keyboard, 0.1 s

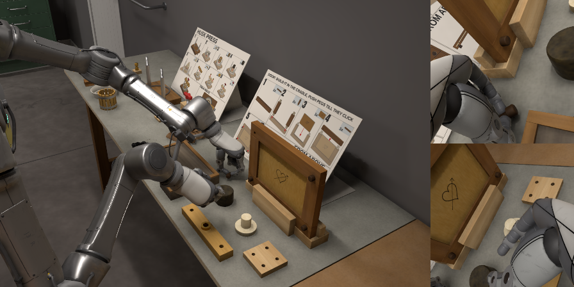R -6 659 851, 28 54 80, 71 44 -55, 13, tips 15 30 134, 16 72 135, 7 47 80, -11 44 71. L 48 778 1054, 2 100 -1, -95 2 31, 0, tips 18 -41 122, 19 -61 123, 7 -48 70, -11 -45 62. Base. Camera 791, 0 53 85, 100 0 0

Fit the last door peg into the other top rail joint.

L> r4
